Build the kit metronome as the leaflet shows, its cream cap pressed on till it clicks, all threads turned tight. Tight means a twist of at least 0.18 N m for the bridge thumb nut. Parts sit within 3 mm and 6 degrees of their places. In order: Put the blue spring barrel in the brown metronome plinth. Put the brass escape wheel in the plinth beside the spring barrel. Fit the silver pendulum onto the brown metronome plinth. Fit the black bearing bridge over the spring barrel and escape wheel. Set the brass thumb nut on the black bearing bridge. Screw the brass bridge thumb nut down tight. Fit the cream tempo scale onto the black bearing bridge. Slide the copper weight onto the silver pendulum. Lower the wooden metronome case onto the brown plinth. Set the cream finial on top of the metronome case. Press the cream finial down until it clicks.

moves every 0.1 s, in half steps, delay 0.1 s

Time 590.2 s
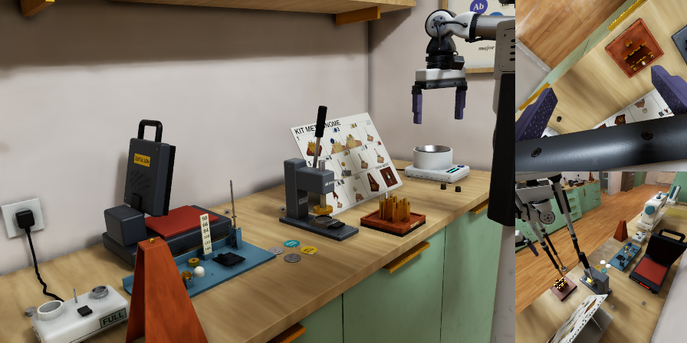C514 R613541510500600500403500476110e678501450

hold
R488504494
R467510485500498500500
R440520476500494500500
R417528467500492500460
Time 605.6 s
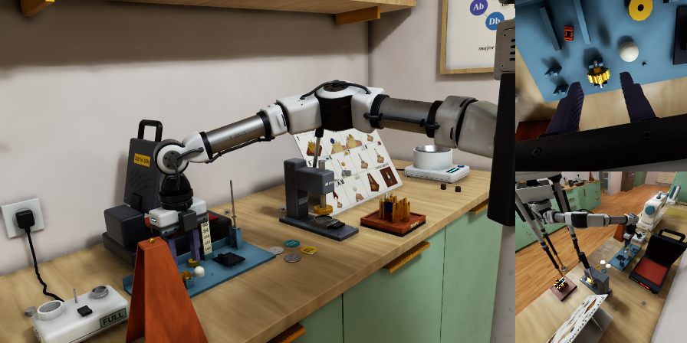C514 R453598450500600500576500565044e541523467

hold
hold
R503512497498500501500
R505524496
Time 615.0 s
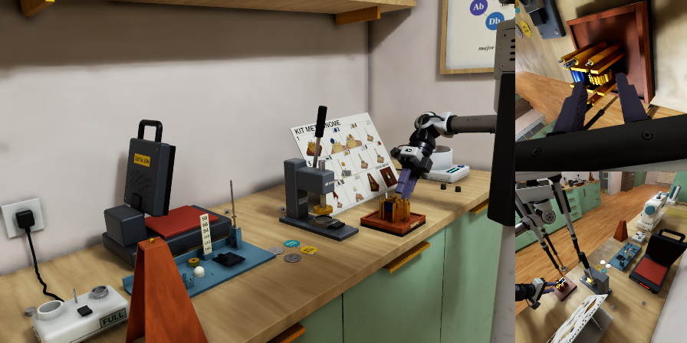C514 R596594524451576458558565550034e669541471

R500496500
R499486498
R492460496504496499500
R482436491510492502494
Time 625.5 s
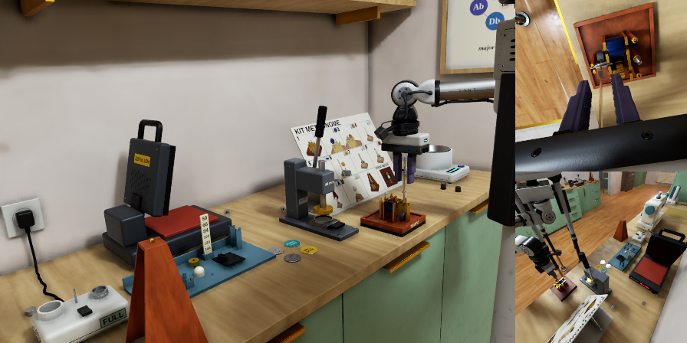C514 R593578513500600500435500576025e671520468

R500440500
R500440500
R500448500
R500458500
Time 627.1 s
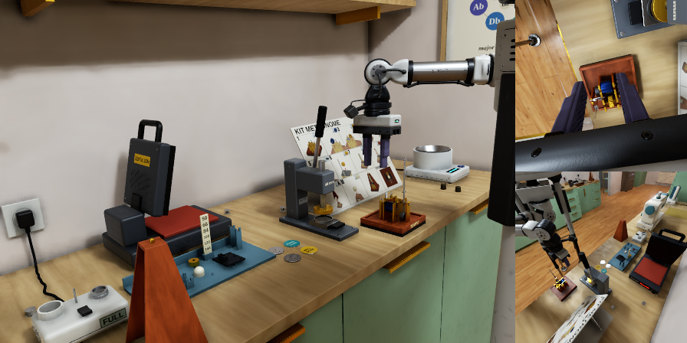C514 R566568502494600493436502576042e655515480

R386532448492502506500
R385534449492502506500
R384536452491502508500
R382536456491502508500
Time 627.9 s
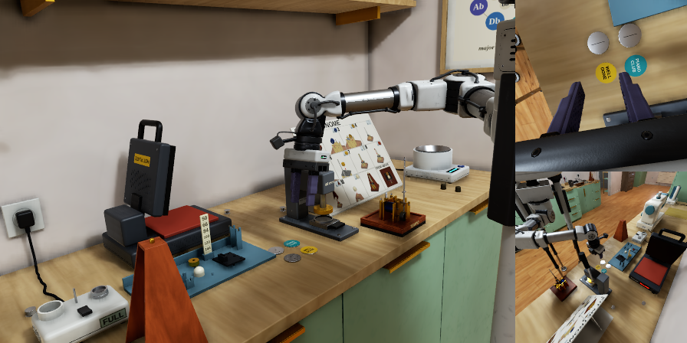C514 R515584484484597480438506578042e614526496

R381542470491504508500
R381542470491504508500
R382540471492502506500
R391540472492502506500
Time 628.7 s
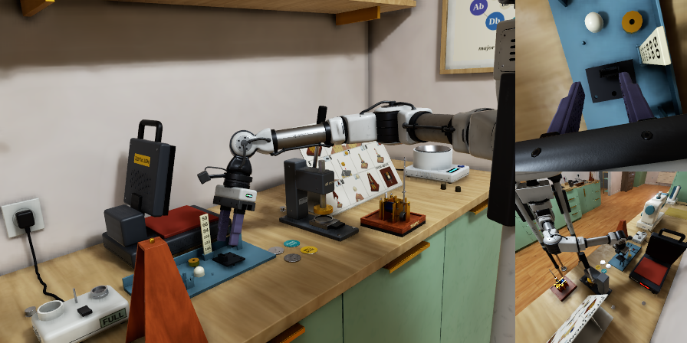C514 R473598473476592470439510579042e576539491

R492502499
hold
hold
R501500502
hold
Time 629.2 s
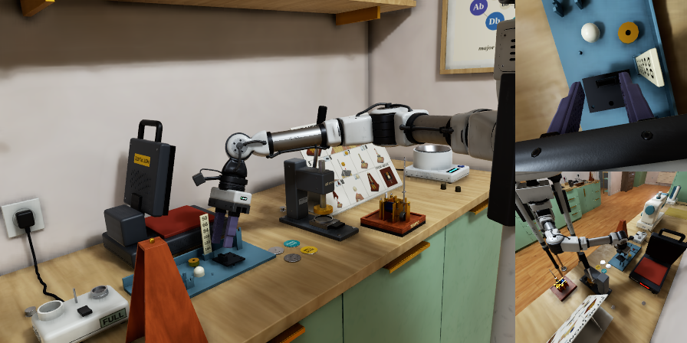C514 R472599473475592470440509579042e576540491

hold
R501500502
hold
hold
hold
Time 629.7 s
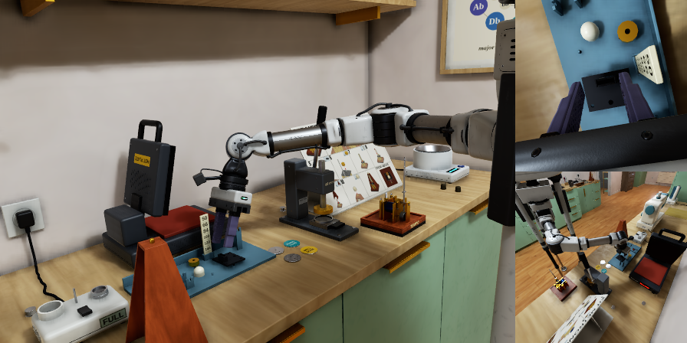C514 R472599473475592470440509579042e576540491

R501508502499500498500
R501518502499500496500
R500528500
R500532500
R500528500
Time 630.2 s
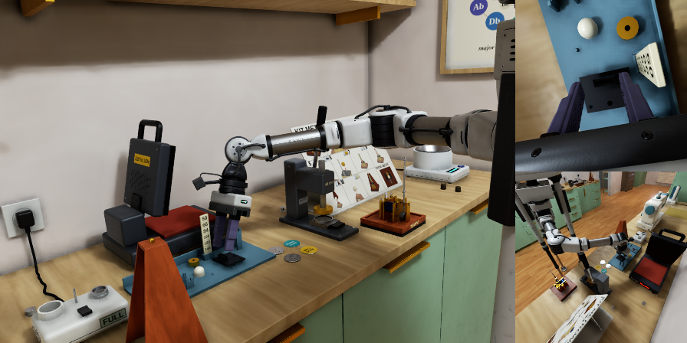C514 R472602473477593470440511579042e575541491

R500520500
R500512500
hold
hold
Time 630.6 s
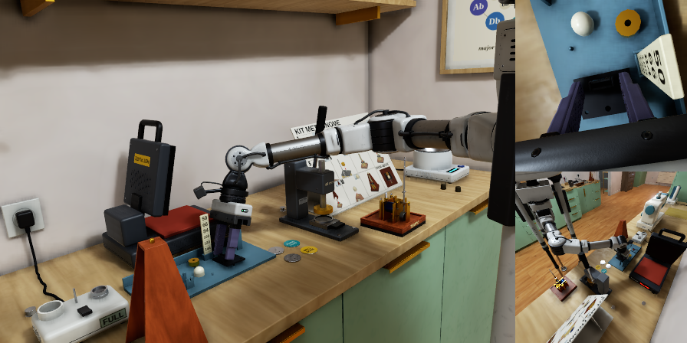C514 R472607473477593470440511579042e575544491

R500498500500500500460
hold
hold
hold
hold
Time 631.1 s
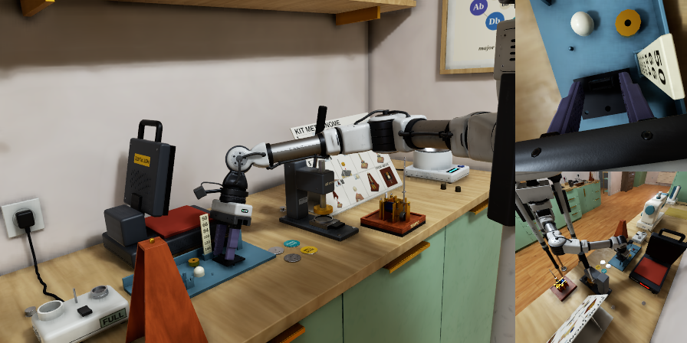C514 R472607473477593470440511579038e575543491

hold
hold
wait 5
R497484500
R500462500
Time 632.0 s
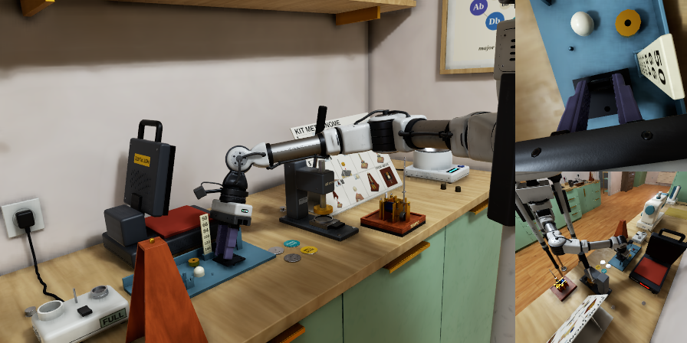C514 R472607473477593470440511579028e575543491

R511432494500494500500
R524412488501486502500
R546402484504476502500
R569404483505466503500
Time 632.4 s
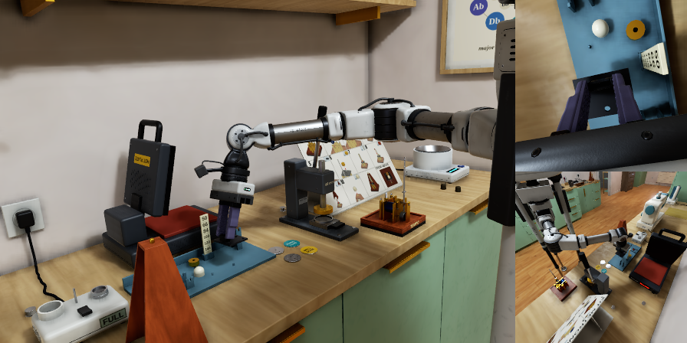C514 R477588471479593469433509573028e579534493

R585414501505460503500
R594426522505456503500
R598440545507458502500
R600450561506460501500
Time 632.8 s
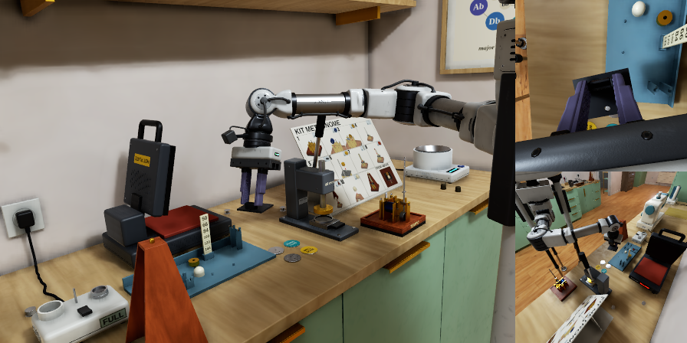C514 R496572474485594469414503550028e594527496

R601458568506462501500
R602462567506462501500
R607466560504460502500
R613470551504458502500
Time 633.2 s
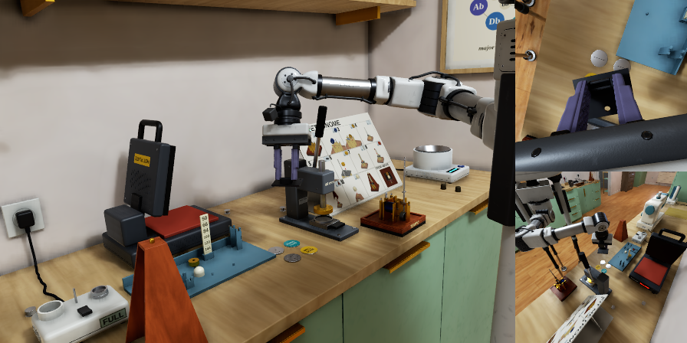C514 R516565486492595470404500528028e606525496

R618472541503456500500e584484489
R623476535501452502500e589462480
R622484538501450502500e590448471
R620492544501448502500e583446466
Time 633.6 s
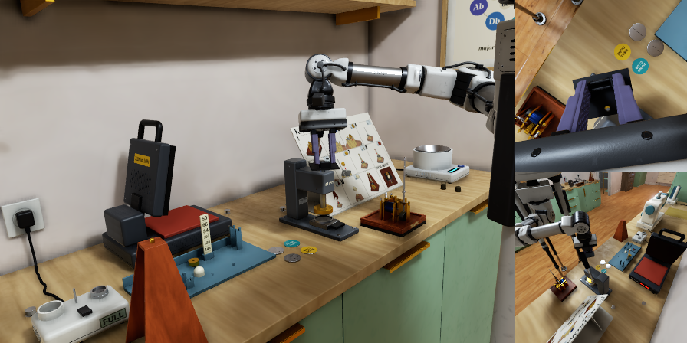C514 R544559496501596471401498490028e630518492

R613506558501448502500e567460469
R605520570500450500500e553474473
R599538569499454498500e540500483
R599552559496458495500e533502487
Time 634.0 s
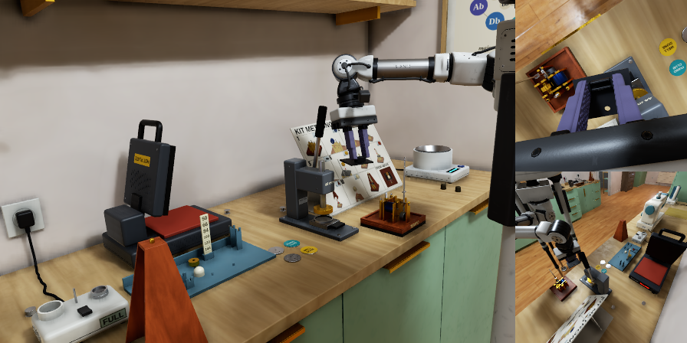C514 R567563509511596473411497455028e642513486

R598566545494464492500e530500486
R592570531494472489500
R573570518492480491500
R554562510494486492500
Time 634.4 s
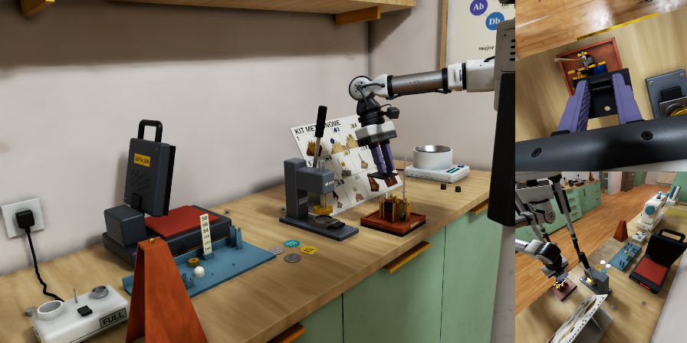C514 R586577516522593471422499437028e648516484

R529546505
R510528500
R499514498500498500500
hold
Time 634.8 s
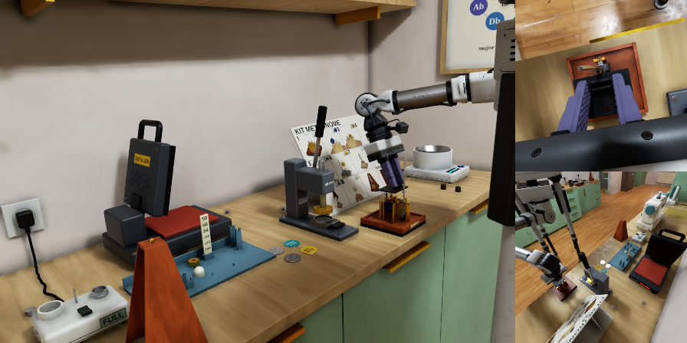C514 R590584517525592471424500435028e650519484

R498500501500500500500
hold
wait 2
R500502500501500502500
R498506501503502503500
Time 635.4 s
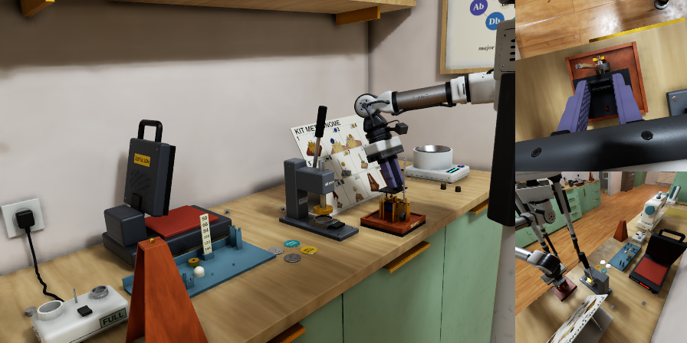C514 R590584517525592471425500434028e650520484

R498510501503502503500
R498514501
R500514500
R500514500
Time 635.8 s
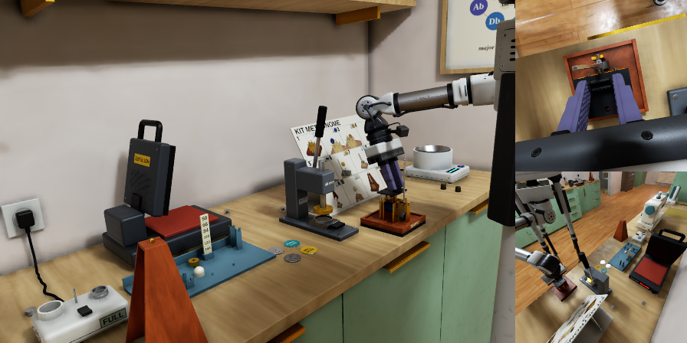C514 R590587517523593472424499435028e650521484

R500514500
R500514500
R500514500
R500512500
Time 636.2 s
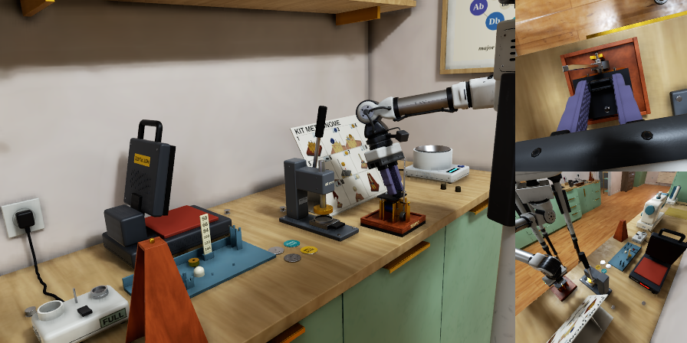C514 R590589517523593472424500435028e650522484

R500508500
hold
hold
R500500500500500500511
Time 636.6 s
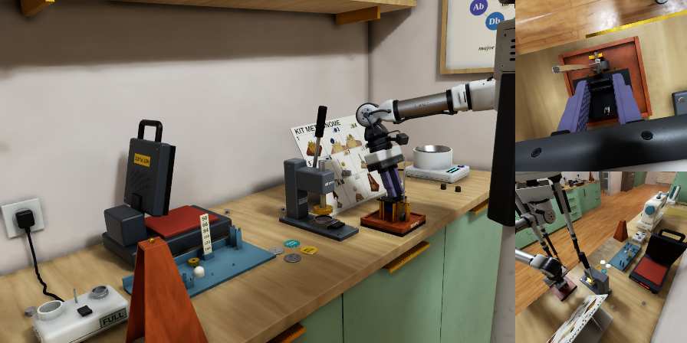C514 R590591517524593472424500435028e650523485

hold
hold
hold
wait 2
R498494501
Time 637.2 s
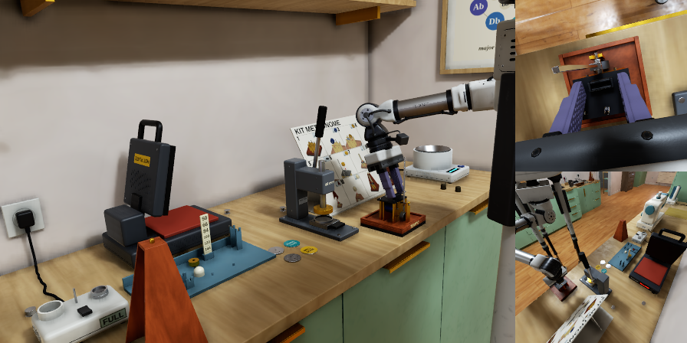C514 R590591517523593472424500435039e650523485

R495484504
R493476508
R493476508
R497484505
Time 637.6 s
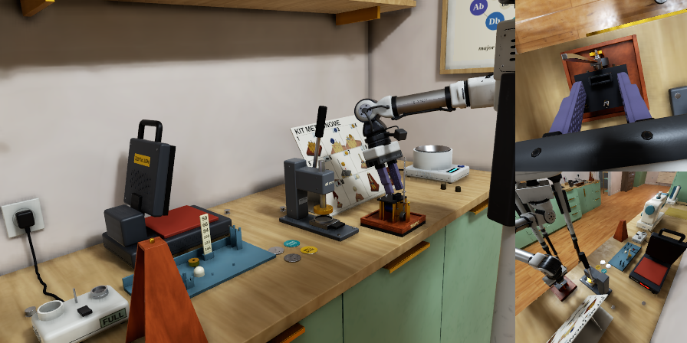C514 R589587518523593472424500435039e649522485

hold
R500498500
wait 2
R483492488506512501500
R462484474510528502500
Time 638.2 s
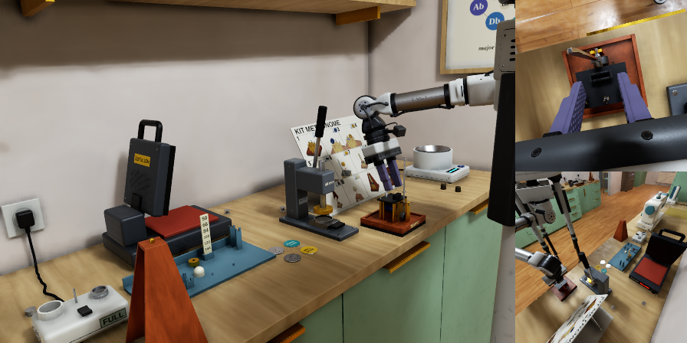C514 R588586518523593473424500436039e649520485

R440474461512544503500
R428470452514554504494
R422468447512560506500e492466496
R422470447512564506500e489462496
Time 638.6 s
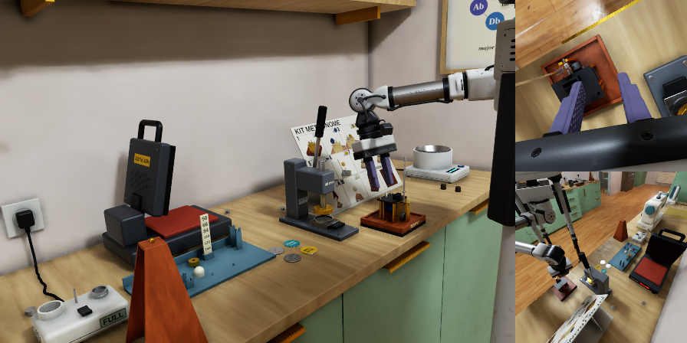C514 R577581511514596475409503460039e648517485

R423472449510566502500e486468498
R424478453508564501500e473472504
R425484460506564498500e464468506
R427490466503566495500e455472511
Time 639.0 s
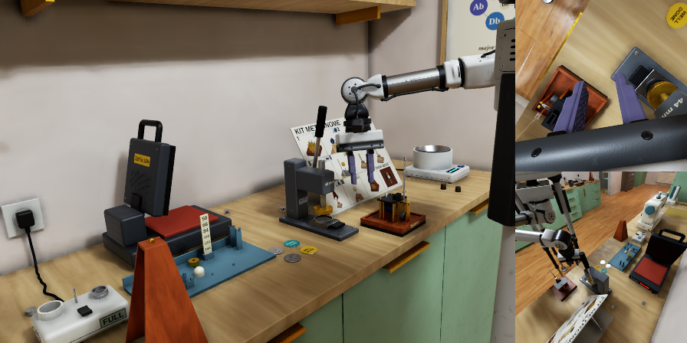C514 R558575499501598481401503512033e642508485

R431496471501566492500e451496519
R433502477500564490500e448506521
R434508481501564489500e443498518
R436510484500564487500e441506519
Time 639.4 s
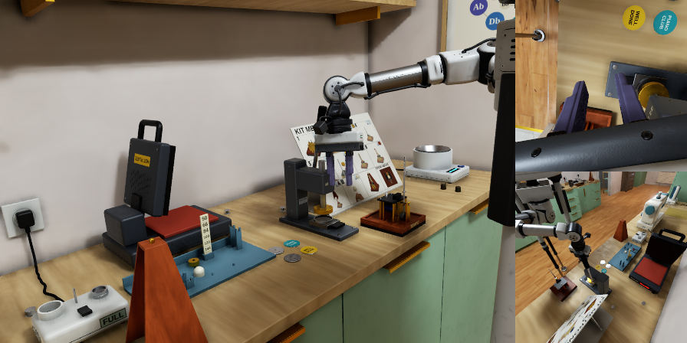C514 R545574494498598482415508551033e634507488

R438514486503564488500e440508518
R439518488503564488500e438498512
R439522488504564489500e437486504
R440522489505564491500e442504508
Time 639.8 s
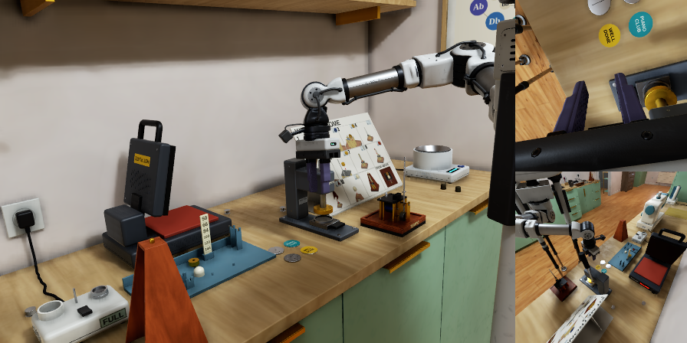C514 R530578491500599484454514588033e617506491

R440522486505564491500e443516509
R438524483504566492500e440508505
R437526479505566493500
R436524474508564494500
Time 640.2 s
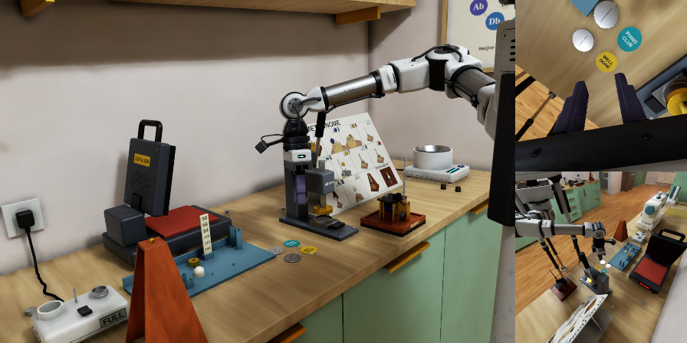C514 R518582488500599487495513599033e607508493

R432524470508564494500
R428524465506566495500
R429524462505566496500
R429522462505564496500
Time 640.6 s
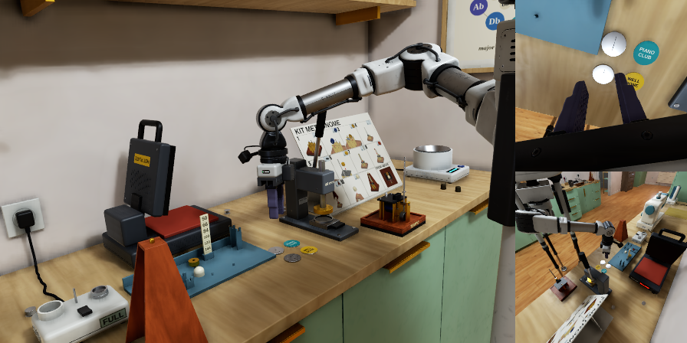C514 R504588482499600492542508590033e591506491

R424522463505564496500
R421522466506564498500
R419520473506566498500
R417520477506566498500
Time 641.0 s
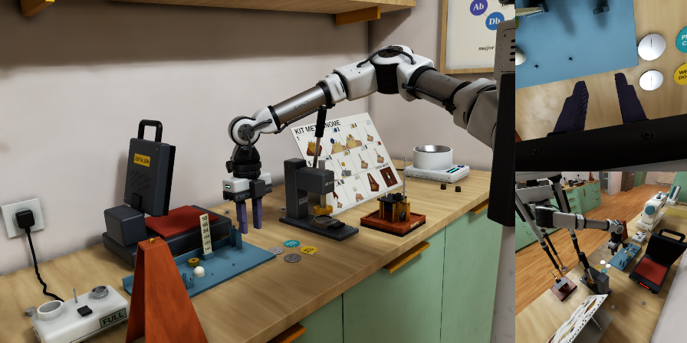C514 R485593473499600496583503556033e569508484

R415522484504566499500
R414522492504564499500
R417520502504562499500
R422520509503556500500
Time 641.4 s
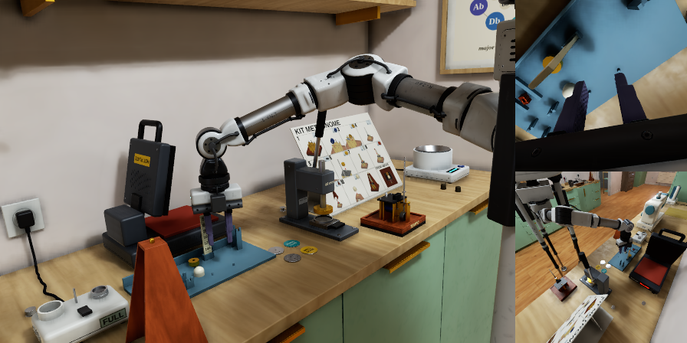C514 R469597471499600499599501517033e555512477

R438516512503544500500
R458512511502530499500
R478506508500516500500
hold
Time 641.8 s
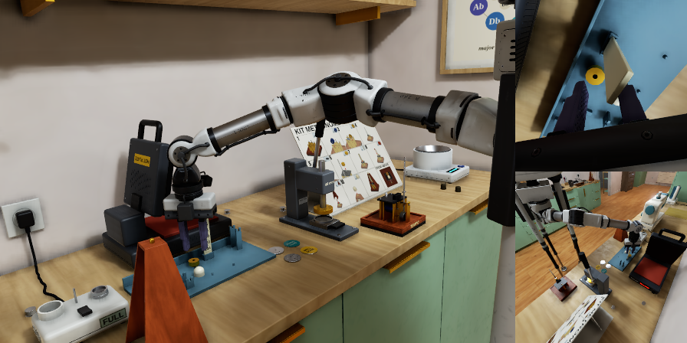C514 R455600472500600500599500483033e542520468

hold
hold
R500500500500512500500
R499500498500524500500
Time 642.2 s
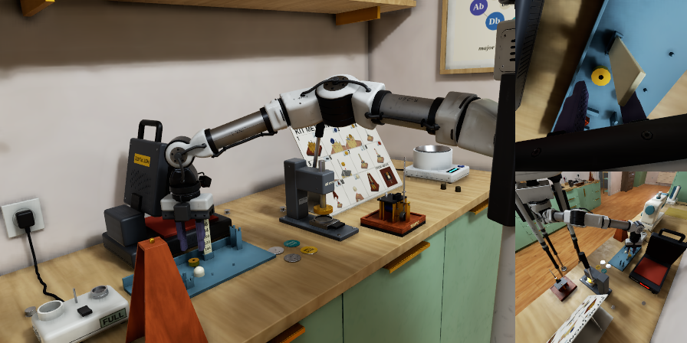C514 R455600473500600500598500481033e542521467

R499500498500536500500
R499500498501546502500
R499500498501554502500
R500500497500556500500
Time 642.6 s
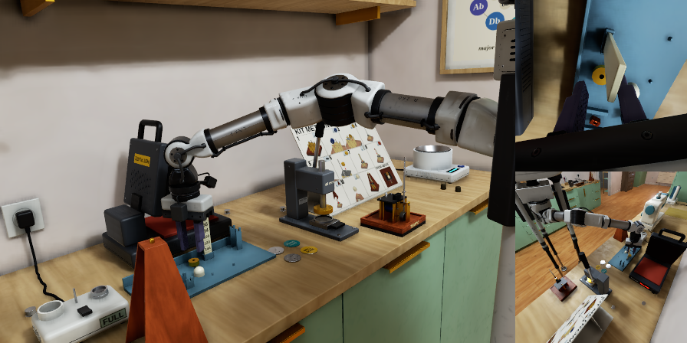C514 R454600473500600500590500457033e541520467

R499498496500552500500
R497498497500548500500
R499500498500536500500
R500500500500524500500
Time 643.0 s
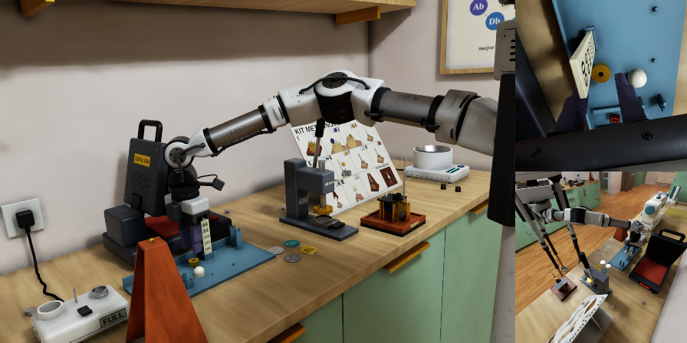C514 R454600472500600500567500426033e541518466

R500500500500512500500
hold
hold
R500502500500490500500
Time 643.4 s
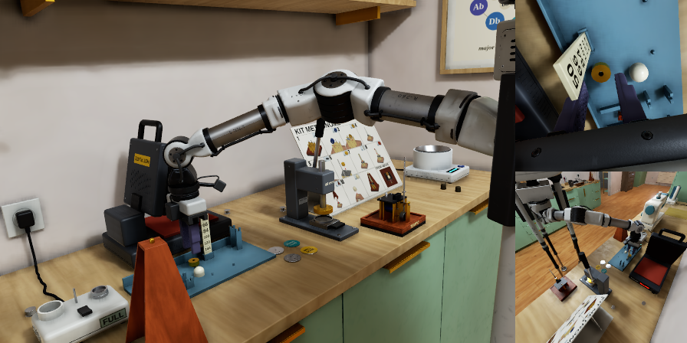C514 R454600472500600500558500419033e541518466

R500504500500478500500
R503508500500470500500
R501508502498468501500
R501508502498466501500
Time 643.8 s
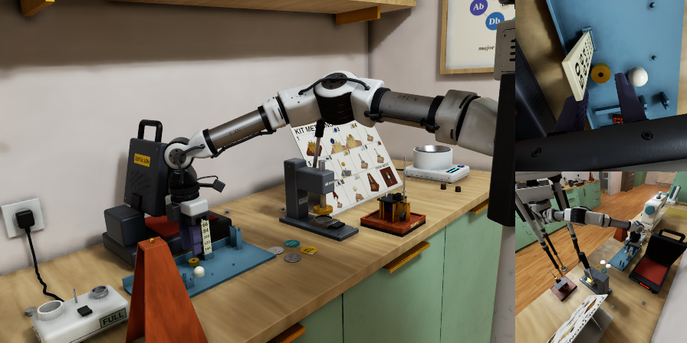C514 R454601472500600500568500427033e541519466

R500508500500468500500
R499520498500480500500
R499530498
R500530500
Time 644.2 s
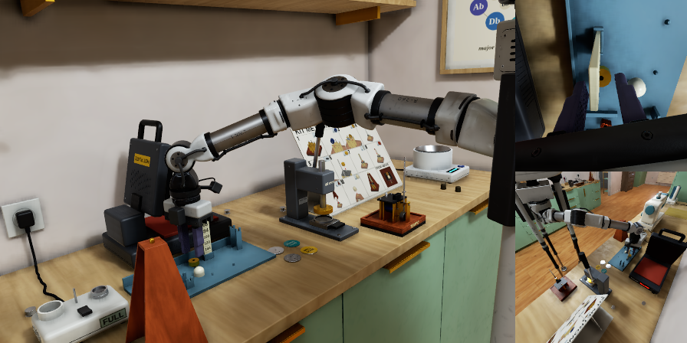C514 R454605472499600500582500443033e541522467

R500520500
R502510499
R500504500
hold
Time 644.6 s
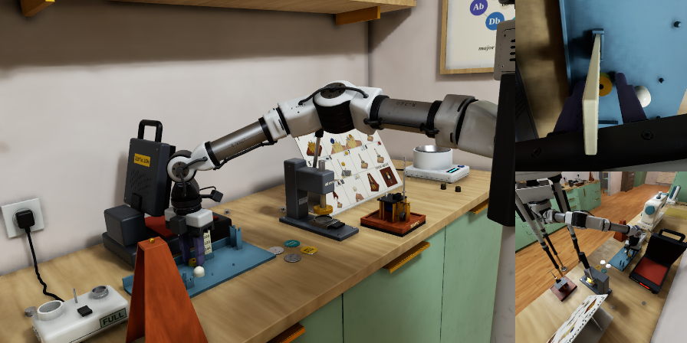C514 R454608472499600500582500443033e540524467

R500500500500500500468
hold
hold
hold
hold
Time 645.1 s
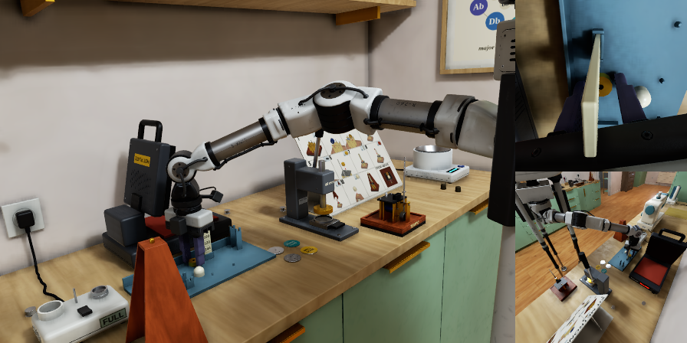C514 R454608472499600500582500443026e540524467

hold
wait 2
R500484500
R503468497500498500500
R518458488501488504500
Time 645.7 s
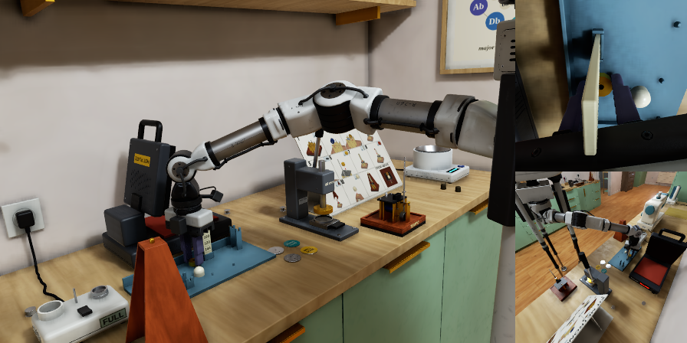C514 R454607472499600500582500443025e541523467

R537456478502474509500e549434530
R558456479503458513500e575430545
R573460485503446516500e594450560
R577464513504440517500e608468565
